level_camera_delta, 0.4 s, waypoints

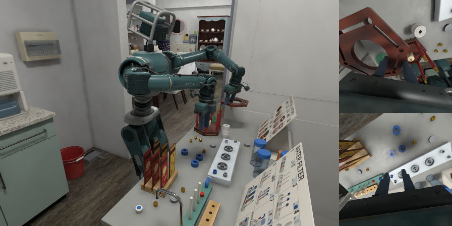R 164 394 831, 0 100 0, 66 0 75, 33. L 390 408 1228, -11 98 17, -83 0 -56, 39. Base. Camera 1436, 0 37 93, 100 -1 0

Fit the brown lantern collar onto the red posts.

R500500500 L347478473500500501462 B500500500
